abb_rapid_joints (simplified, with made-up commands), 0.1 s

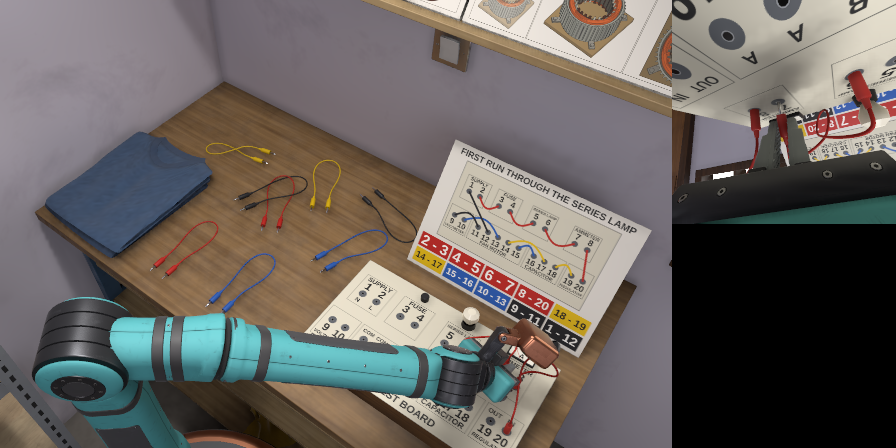R joints 81 -7 118 45 35 -63, 253 -617 90, 50 -54 -67, 74 68 0, 11. Camera -350 -359 1153, 66 6 -75, 9 -100 -1
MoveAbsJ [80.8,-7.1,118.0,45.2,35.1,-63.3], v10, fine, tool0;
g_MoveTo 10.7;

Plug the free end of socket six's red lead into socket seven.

MoveAbsJ [81.1,-7.3,118.6,45.7,35.0,-64.0], v30, fine, tool0;
g_MoveTo 7.7;
